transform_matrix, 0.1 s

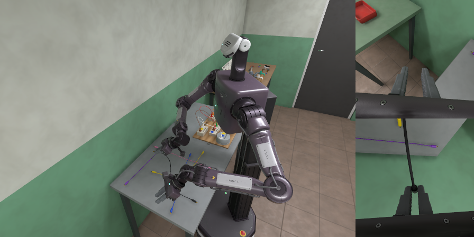R 502 -29 259, 71 -33 -62, 43 90 0, 11. L 524 297 256, 73 0 -68, 0 -100 -1, 24. Base. Camera 487 880 1095, -11 -82 -56, -99 16 -4
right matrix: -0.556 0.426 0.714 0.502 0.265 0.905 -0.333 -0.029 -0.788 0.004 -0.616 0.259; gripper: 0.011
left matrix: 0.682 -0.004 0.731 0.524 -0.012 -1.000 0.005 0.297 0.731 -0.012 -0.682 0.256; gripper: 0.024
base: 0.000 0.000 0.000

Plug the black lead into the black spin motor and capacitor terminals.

right matrix: -0.557 0.425 0.714 0.503 0.264 0.905 -0.333 -0.027 -0.788 0.003 -0.616 0.259; gripper: 0.000
left matrix: 0.682 -0.004 0.731 0.525 -0.011 -1.000 0.005 0.299 0.731 -0.011 -0.682 0.255
base: -0.041 -0.041 -0.008
